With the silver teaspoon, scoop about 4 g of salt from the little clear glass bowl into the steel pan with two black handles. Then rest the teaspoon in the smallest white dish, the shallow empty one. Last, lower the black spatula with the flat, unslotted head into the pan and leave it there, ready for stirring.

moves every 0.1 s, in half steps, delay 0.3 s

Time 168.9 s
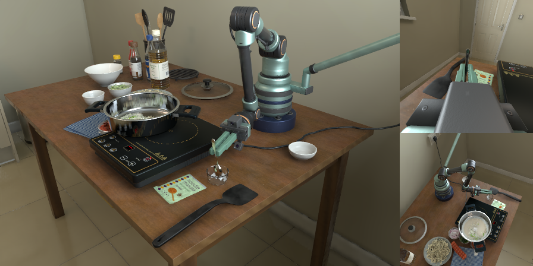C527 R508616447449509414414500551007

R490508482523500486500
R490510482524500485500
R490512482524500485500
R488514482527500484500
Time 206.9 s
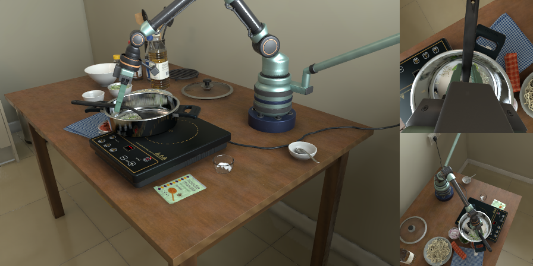C527 R429610510464593492487504599021

hold
R500500500
hold
R500500500500500500519
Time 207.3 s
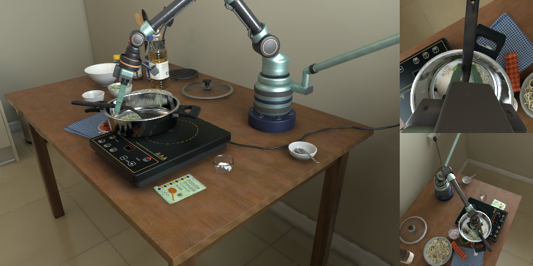C527 R429610510464593492487504599021

hold
hold
hold
hold
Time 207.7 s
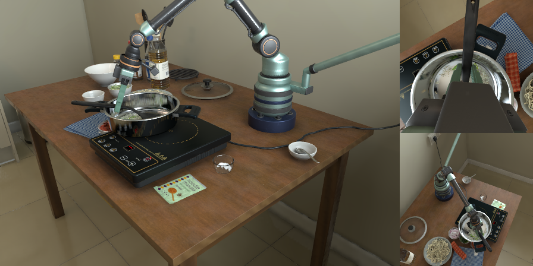C527 R429611510464593492486504599032

hold
hold
hold
R504488500
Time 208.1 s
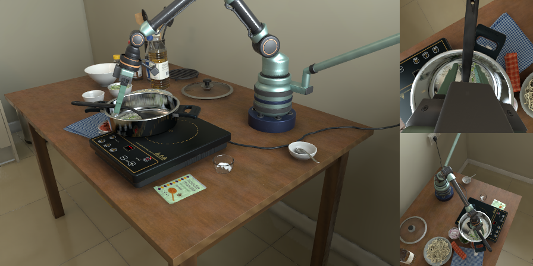C527 R429610510464593492487504599040

R511472502
R517456504
R518444505500500500507
R517430504
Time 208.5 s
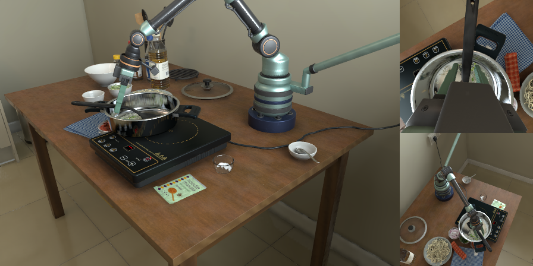C527 R429609510464593492487504599040

R515420503500500500507
R512418503
R511426502
R508444503
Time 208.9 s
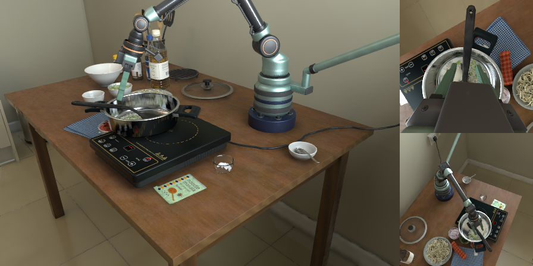C527 R433595511463593491487504599054

R504464500
R502484501
R500496500500500500503
hold
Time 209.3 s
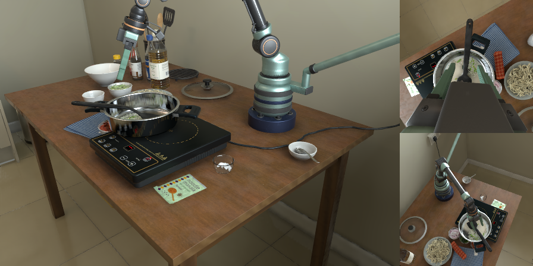C527 R435581511463593491487504599054

hold
hold
hold
hold
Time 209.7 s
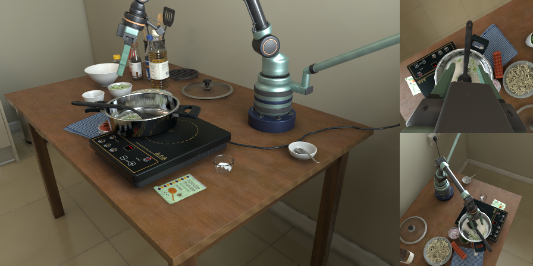C527 R435579511463593491487504599057

hold
hold
hold
hold
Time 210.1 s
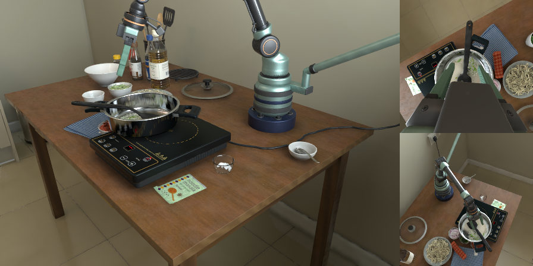C527 R435579511463593491487504599057

hold
hold
hold
hold
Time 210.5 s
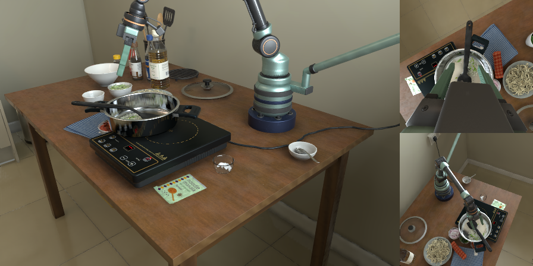C527 R435579511463593491487504599057

hold
hold
hold
hold
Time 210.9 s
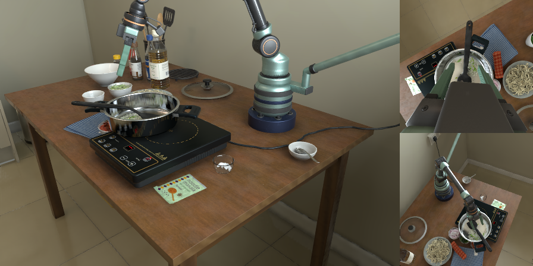C527 R435579511463593491487504599057

hold
hold
